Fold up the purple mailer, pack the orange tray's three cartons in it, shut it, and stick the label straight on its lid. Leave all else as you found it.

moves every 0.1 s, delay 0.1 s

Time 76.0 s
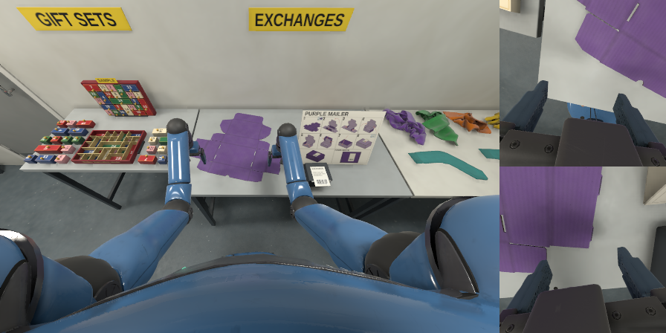C556 R539680373500600500600500507094e547635295 L431668367500600500600500507094e439633291

hold
R500497500 L500497500
R500490500e500491500 L500490500e500491500
R500481500e500482500 L500482500e500482500
R500476500e500478500 L500476499e500478500
R500476499e500479500 L500476498e500479500
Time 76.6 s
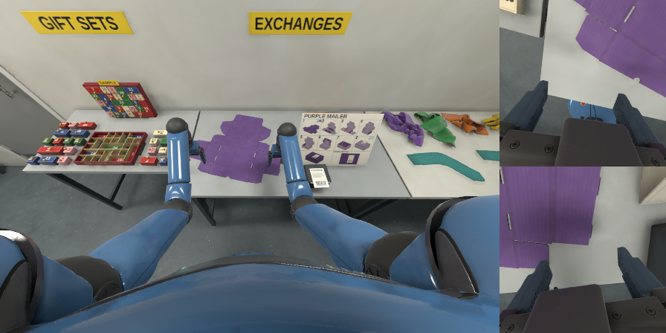C556 R539679373500600500600500507094e547635295 L431667367500600500600500507094e439633292

R500478499e500480500 L500478499e500480500
R500485500e500481499 L500485500e500481499
R500494500e500488499 Le500488499
L500499500
hold
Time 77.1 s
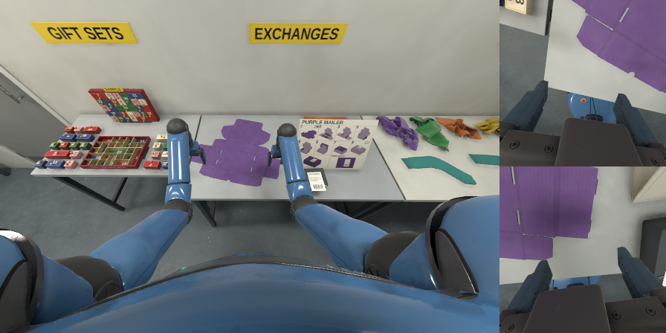C556 R538680373500600500600500507094e547635295 L431668367500600500600500507094e439633291

hold
hold
hold
B502502498
B506504496
B511508493
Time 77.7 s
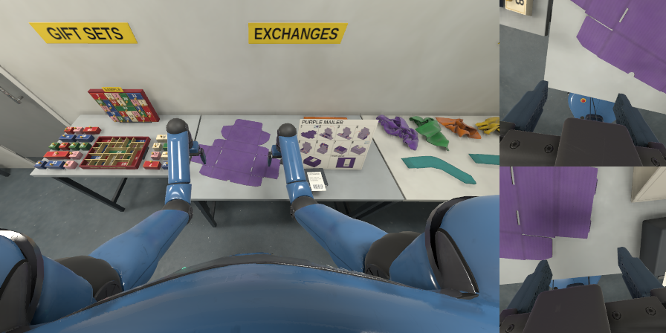C556 R538679374500600500600500507094e547635296 L431668368500600500600500507094e439633292

B515511490
L499502502 B519514487
B523516485
B526518483
B528519481
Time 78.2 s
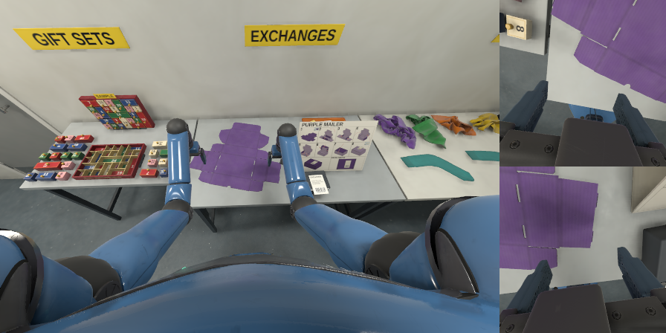C556 R539680373500600500600500507094e547635295 L431668367500600500600500507094e439633292

B530521479
B531522478
B532522478
B533522478
B533523478
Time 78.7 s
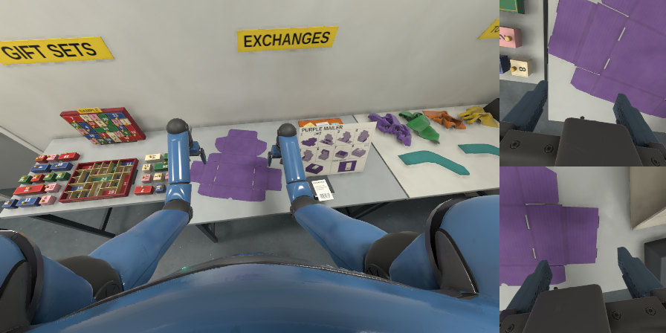C556 R539680373500600500600500507094e547635295 L431668367500600500600500507094e439633291

B531522479
B529520480
B527519481
B524518483
B521515486
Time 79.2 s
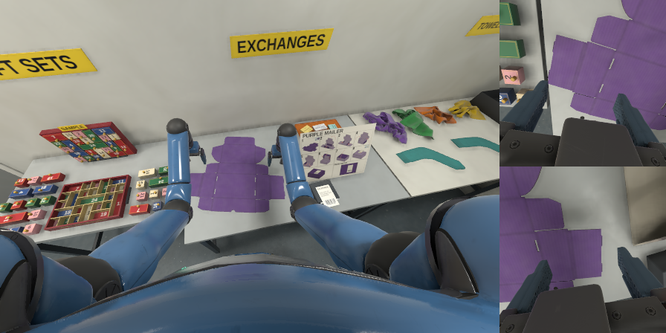C557 R539680373500600500600500507094e547635295 L431668367500600500600500507094e439633291

B518512488
B514510490
B510507493
B505504497
hold
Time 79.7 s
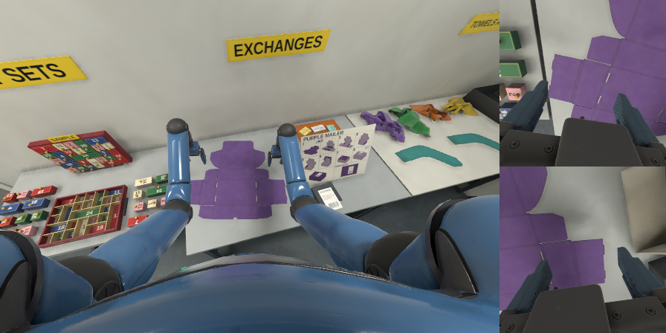C557 R539680373500600500600500507094e548635294 L431668367500600500600500507094e440633291

hold
hold
hold
hold
hold
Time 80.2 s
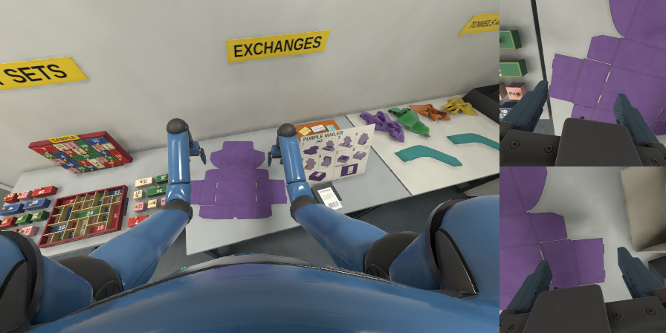C556 R538680373500600500600500507094e547635295 L431668367500600500600500507094e439633292

R483503497504487503500 L511505488505511499500
R467505492508475506500 L522510475510522498500
R461506488509471507500 L527511468511525498500
R461505489508470507500 L528511467510526498500
R460507490508470506500 L528512468508527498500
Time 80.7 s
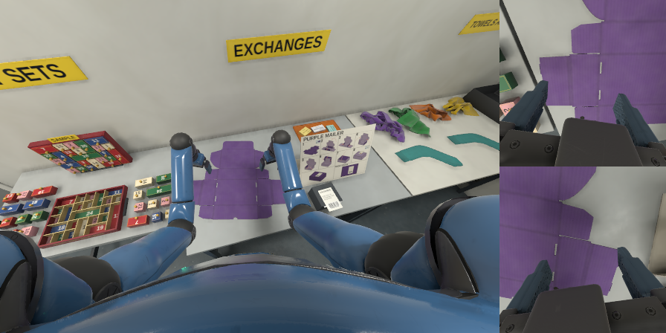C556 R523682370488599509588506547094e545639288 L442673355505599514596499471094e443643273

R459508491508470506500 L528513469507527498500
R458508491508471506500 L528514469506527499500
R458507490508471507482 L529514467506527499500
R457508488509470507500 L529512466506527498500
R458510487509470506462 L528512465505527498500
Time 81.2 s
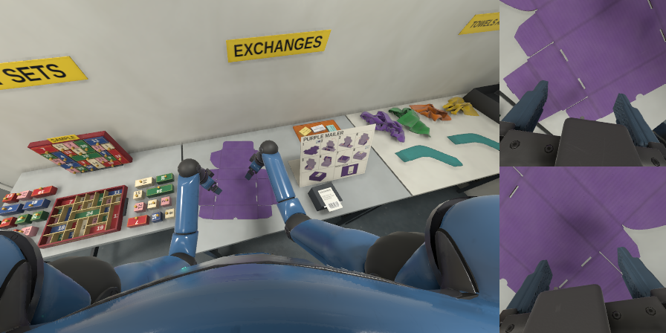C556 R499687364470595513548503588094e542642281 L457680337517596521568503427094e445649249

R461515489507472506500 L528513466504527499500
R467519491504474505460 L528516468504528499500
R477522495502479504465 L527521472503528498500
R486525498500485502500 L525527477501527497500
R492533499498490501500 L522535486499526497500
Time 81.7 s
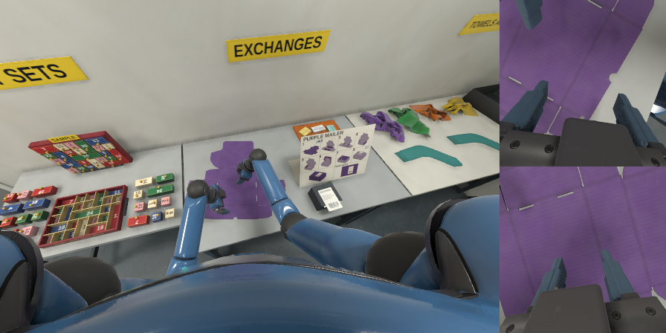C556 R484698360459591504505498600045e538640284 L473691321530594514522508403094e444649234

R495539499498494501500 L518539493498523498500
R498531499 L510525497498513498500
R499518500500499500500 L503508499499504499500
R500510500
R501508499
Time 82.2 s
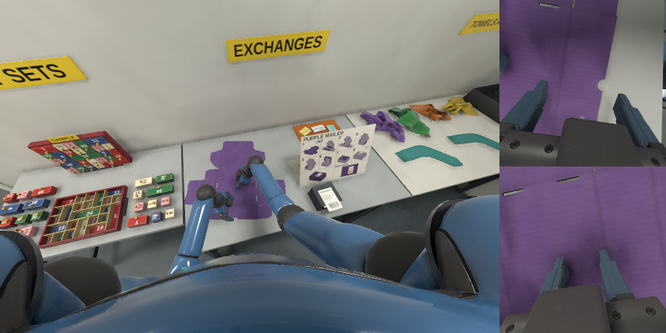C556 R482712360458591500499500600045e536637289 L477702319534594505500505400094e444649237

R501508498 L499499500
hold
hold
hold
hold
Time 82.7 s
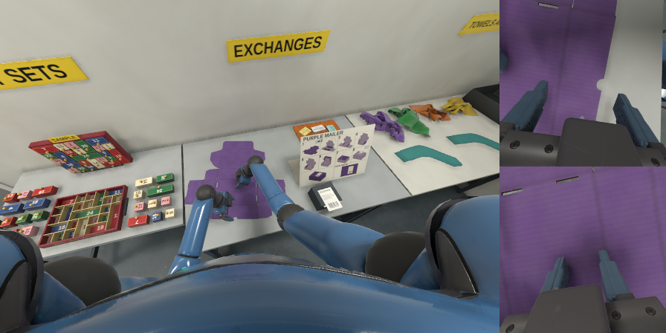C556 R482712361457591500499500600045e535637290 L477701319534594505500505400094e444649237

hold
hold
L500500502
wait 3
R501509498 L500516503
R501511498 L500531505
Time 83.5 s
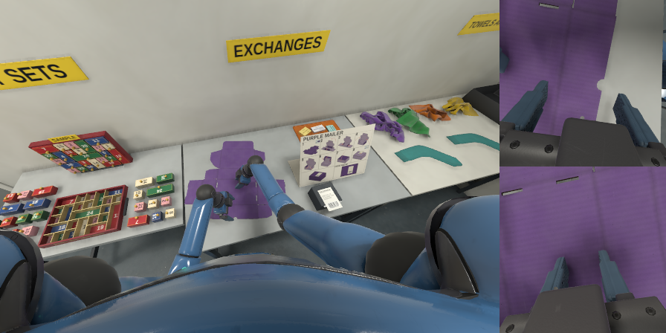C556 R482712361457591500499500600045e535637290 L477702319534594505500505400094e444649238

R501512498 L500528505
R501513498 L500516504
L500507503
L500503504
L499502513
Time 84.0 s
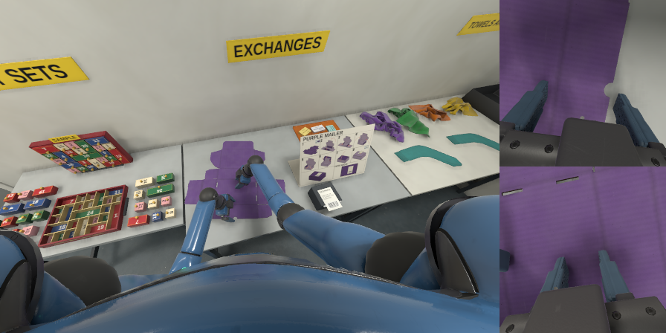C556 R482712361457590500499500600045e535637291 L477712321534594505500505400094e445649241

L499502521
L500502518
L500500514
R500514496 L501494510
L501488510
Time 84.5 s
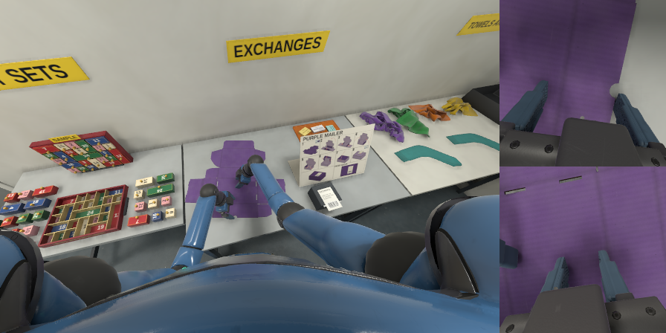C556 R482712362458591500499500600044e535636292 L477712325534594503500503400094e445649245

L501483511
L501480513
L501479516
L501480519
L501481521
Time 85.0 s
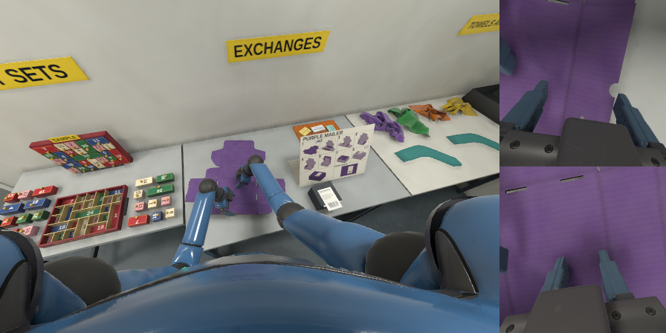C556 R482712362458591500499499600045e535637292 L477703327534594503500503400094e446649248

L501484522
L500491517
L500499508504499499500
L501504493510499500500
L501507480517500500500
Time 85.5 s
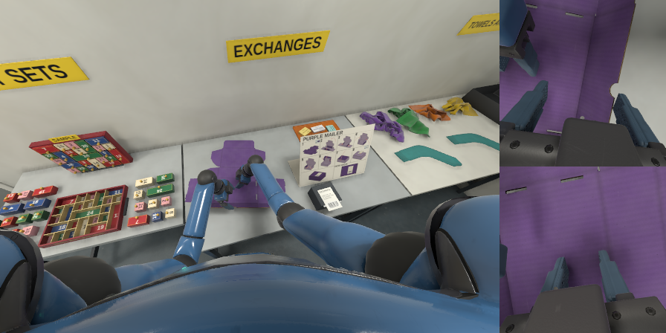C556 R482712362458591500499499600045e535637291 L477697331534594505500506400094e446649247

L501509476520500500500
L500509478518500500500
L499506488511500499500
hold
hold
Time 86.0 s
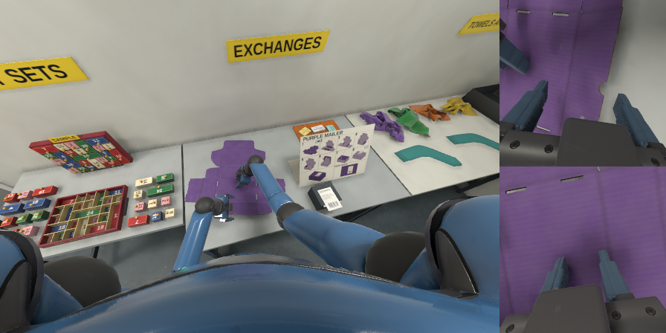C556 R482712362458591500499499600045e535637291 L477701321534589531500533405094e442648225

hold
hold
hold
hold
L499501502
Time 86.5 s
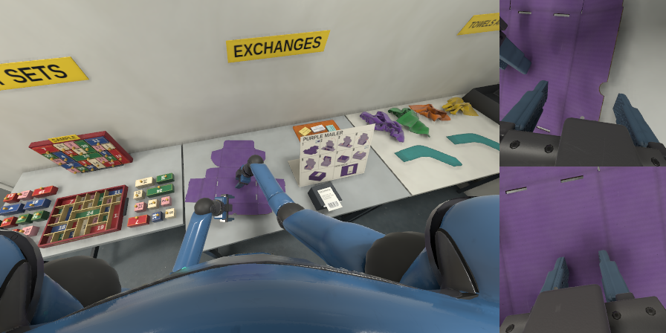C556 R482712362458591500499500600045e535637291 L477701321534589531501533405094e442648225

hold
hold
L500511503506500500500
L500519506511501500500
L499511511
L499497517502501500500
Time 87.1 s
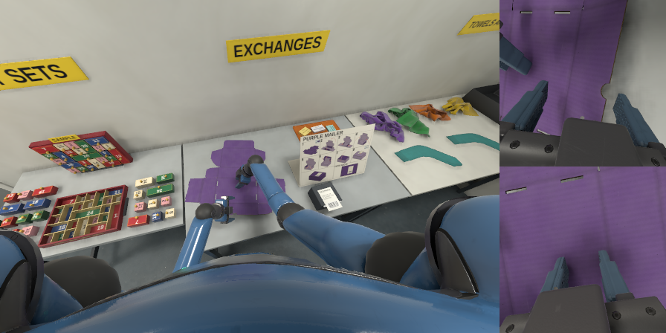C556 R482712362458591500499499600045e535637291 L477705323535585539500542409094e441647223

L499487520
L499481520
L500478525
L500479529
L500484534
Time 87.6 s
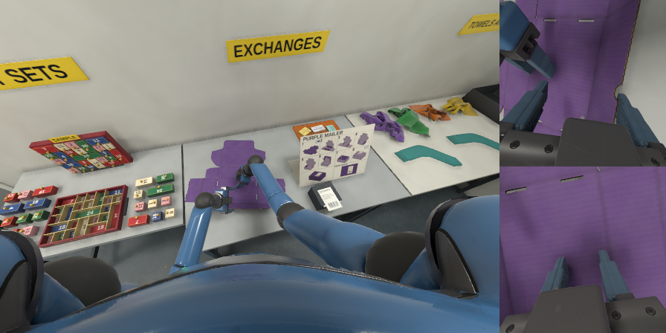C556 R482712362458591500499499600045e535637291 L477695334535585539499541409094e443649233

L500491537
L499500539
L499509538
L499517532
L499522526
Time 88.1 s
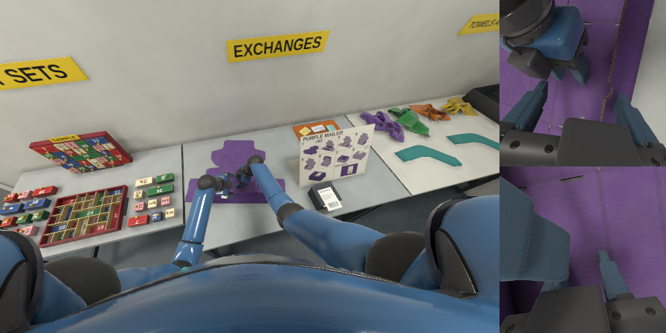C556 R482712362458591500499499600045e535637291 L477697352535585538499541409094e446649251

L499520517
L499518512
L499522513
L499525512
L499523511
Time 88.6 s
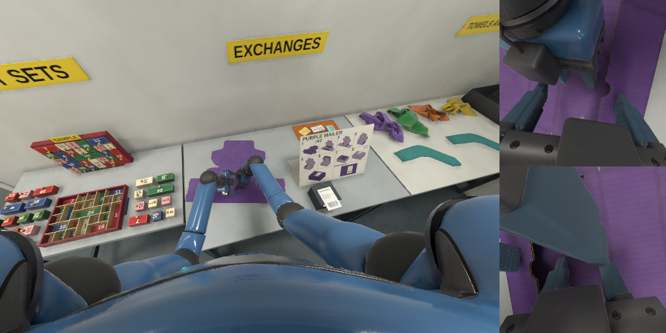C556 R482712363457590501499498600043e535636293 L477701357535587535499538408094e446648258

hold
hold
hold
hold
hold
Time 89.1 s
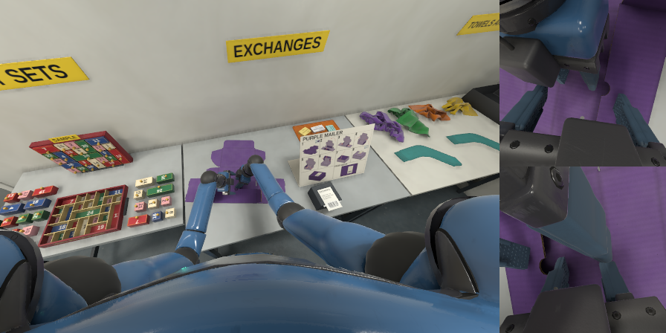C556 R482712362457591500499499600044e535637292 L477703357535587536500538408094e447648258

hold
L499509504504500501487
L498493494503500501500
L495477481501500500472
L486480469494500502500
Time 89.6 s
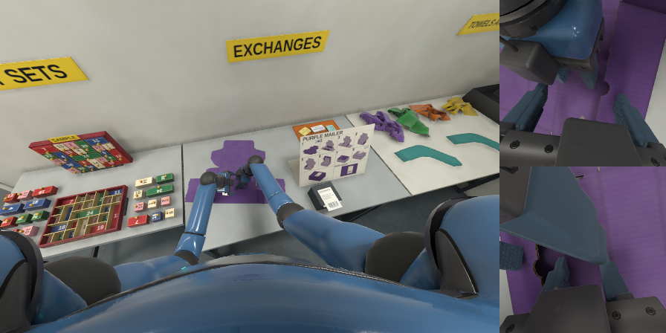C556 R482712361457590500499500600044e535637290 L476698352534587536500539408091e446648251

L476492464488499504500
L465506465485498507500
L460513470486498509500
L473510482491498506500
L490505494496499503500
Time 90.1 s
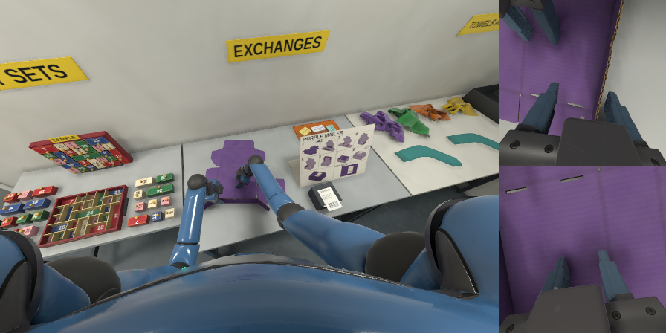C556 R482712361458591500499500600044e535637291 L461698336524596518500518402066e445649246

hold
hold
L481507495498500503520
L462514489496499506500
L455515489495499508500
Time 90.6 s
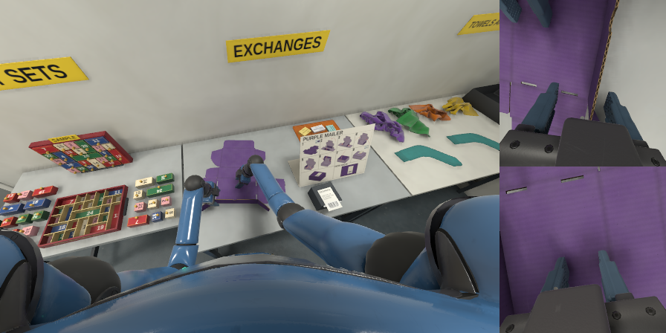C556 R482712361458591500499500600044e535637291 L452702333518597514499515401066e444649245

L457513493496499509482
L469508501498499507500
L481504510499499503460
L488501518499500501460
L492501524498500500471
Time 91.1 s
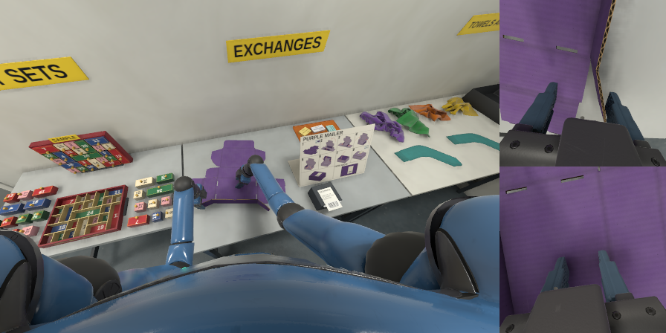C556 R482712362458591500499500600044e535637291 L438705334509599511499511401055e443649250

L501503531496500500500
L511506535494500500500
L523507531493500500500
L532507524494500501500
L537507513495500503500
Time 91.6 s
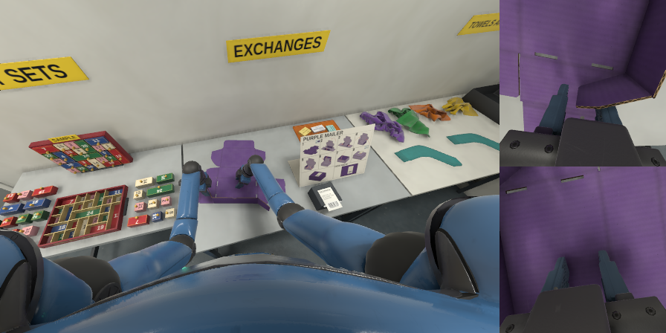C556 R482712361458591500499500600044e535637291 L446707349508600500499500400040e444644270

L538507504496500505500
L533507494497500505500
L526506486499500505500
L520506480
L515505480
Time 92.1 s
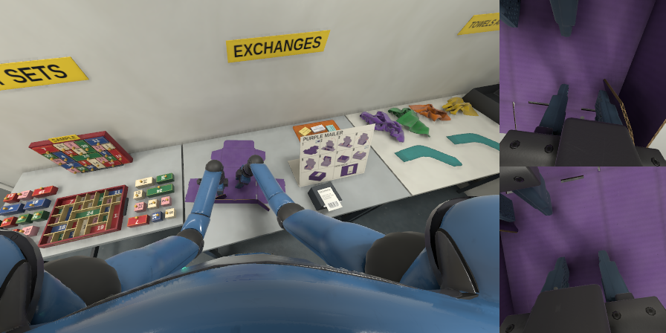C556 R482712362458591500499500600044e535637291 L463710344499600496499496400040e449645268

L507504488
hold
L501503499
L500499501
L496482509504500499500
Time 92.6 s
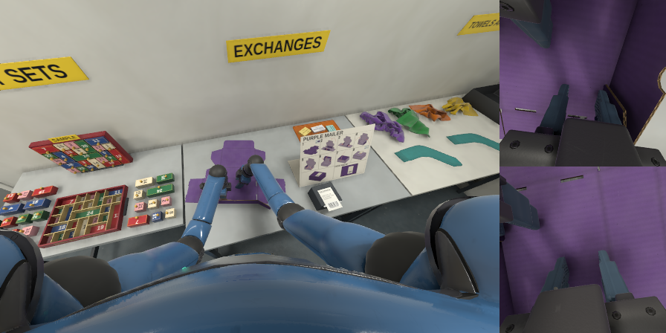C556 R482712361458591500499500600044e535637290 L465710341499600497499497400039e450646265

L490461518510500499500
L487450514510500500500
R500510497500501500500 L486452506508498500500
R503493501500503500500 L484471510507489498500
R507475505500506500500 L482491517506480495500
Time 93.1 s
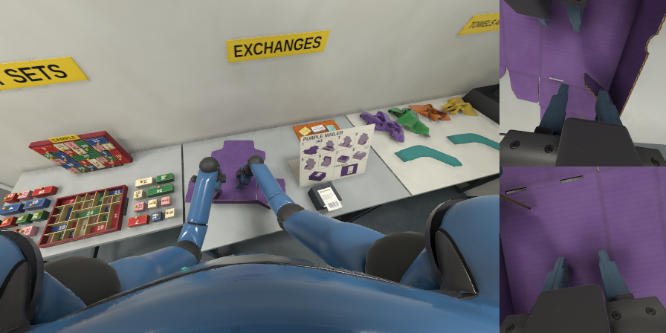C556 R483711361458591500501500600045e536638289 L459688347501599514506514401040e448647261

R517469510503515500500 L481498520507476494500
R528477507504524500500 L481498519507476494500
R533483504503528501500 L482499518507476493500
R533485505502529501500 L482500519506476493500
R532488506501529502500 L482502520505476492500
